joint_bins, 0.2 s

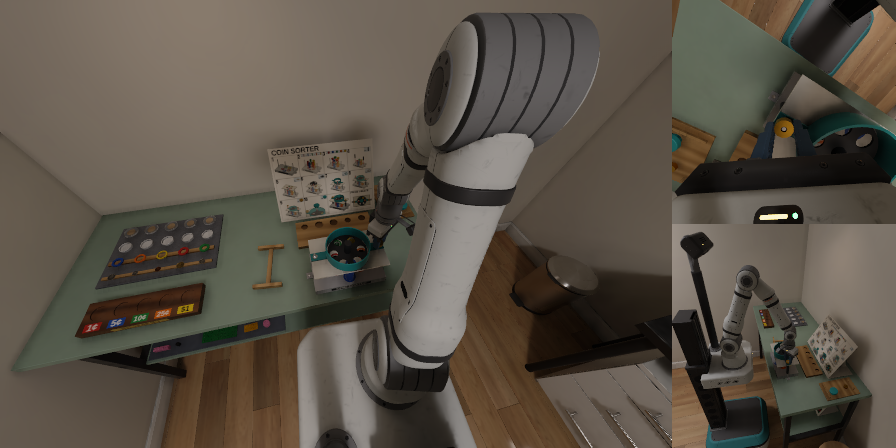R joints 11 14 137 1 29 -51, 399 -62 143, 0 1 -100, -64 77 0, 26. Torso joints 522. Base. Camera -1 139 748, 63 -9 -77, -14 -99 0

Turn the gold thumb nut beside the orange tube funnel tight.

128 128 128 127 128 208 41 128 128 128 128
